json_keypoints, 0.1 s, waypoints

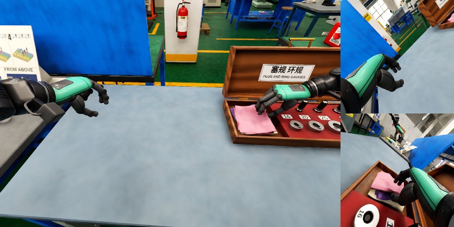R 573 -314 56, 0 41 -91, -1 91 41, 33, tips 15 23 124, 24 71 125, 7 71 125, -10 41 65, -21 39 60. L 466 244 153, 33 -11 -94, -89 31 -34, 29, tips 15 -25 124, 24 -69 125, 6 -69 125, -10 -41 66, -22 -40 59. Base. Head 4 36. Camera 149 6 444, 72 6 -70, 7 -100 -1
{"right": {"points": [573.6, -363.4, 165.4, 573.6, -338.0, 45.2, 573.0, -289.7, 67.1], "thumb": [15.2, 22.7, 124.1], "index": [24.0, 70.6, 125.0], "middle": [6.7, 70.9, 124.9], "ring": [-10.0, 40.7, 65.4], "little": [-21.0, 39.3, 59.7]}, "left": {"points": [426.4, 256.4, 265.6, 444.1, 251.5, 144.5, 487.3, 236.1, 161.3], "thumb": [15.3, -24.8, 124.3], "index": [24.0, -68.7, 125.0], "middle": [6.1, -68.6, 125.5], "ring": [-10.1, -40.7, 66.0], "little": [-21.9, -39.6, 59.2]}, "base": [0.0, 0.0, 0.000], "head": [0.071, 0.628]}

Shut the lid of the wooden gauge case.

{"right": {"points": [574.6, -367.4, 168.7, 574.7, -343.0, 48.2, 574.1, -294.1, 70.0], "thumb": [15.4, 22.3, 123.9], "index": [23.8, 71.1, 125.8], "middle": [6.6, 71.3, 124.9], "ring": [-10.0, 40.7, 65.5], "little": [-20.7, 39.4, 59.8]}, "left": {"points": [425.7, 257.7, 264.8, 443.5, 252.4, 143.7, 487.4, 237.1, 161.0], "thumb": [15.2, -24.5, 124.6], "ring": [-10.1, -40.7, 66.1], "little": [-21.4, -39.7, 58.7]}, "base": [0.1, -0.2, 0.000], "head": [0.066, 0.623]}
